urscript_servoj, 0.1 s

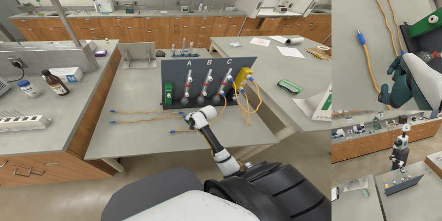R joints -2 25 113 25 -81 -15, 400 -336 56, -13 -20 -97, 91 36 -19, 14, tips 18 26 106, 17 67 108, 7 44 74, -10 40 66, -21 39 59. Torso joints 371. Base. Head -19 49. Camera 75 -30 708, 61 -22 -77, -33 -94 1
servoj([-0.0305, 0.4395, 1.9710, 0.4313, -1.4092, -0.2593])
rq_move(218)
set_thumb([0.018, 0.026, 0.106])
set_index([0.017, 0.067, 0.108])
set_middle([0.007, 0.044, 0.074])
set_ring([-0.010, 0.040, 0.066])
set_little([-0.021, 0.039, 0.059])
set_torso([0.371])
set_base([0.000, 0.000, 0.0000])
set_head([-0.3364, 0.8491])

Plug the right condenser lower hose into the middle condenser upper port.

servoj([-0.0535, 0.4141, 1.9854, 0.4456, -1.3452, -0.1196])
rq_move(217)
set_index([0.017, 0.068, 0.108])
set_middle([0.007, 0.044, 0.073])
set_head([-0.3375, 0.8491])
